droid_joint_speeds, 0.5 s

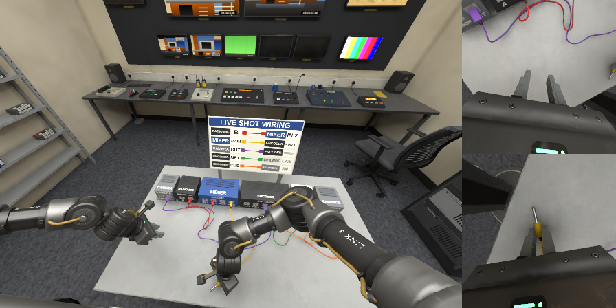R joints 59 -9 -120 93 -57 -26 57, 244 58 15, -12 13 -98, 75 66 0, 13. L joints 56 70 -96 126 -37 -31 85, 366 331 131, 28 -25 -93, -64 -77 1, 32. Torso joints 916. Base. Camera 133 8 799, 74 7 -67, 9 -100 0

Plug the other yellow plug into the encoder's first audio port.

[0.17, 0.10, 0.22, 0.36, -0.26, -0.05, 0.63, 1.00, 0.00, 0.00, 0.00, 0.00, 0.00, 0.00, 0.00, 0.71, 0.000, 0.000, 0.000, 0.000]
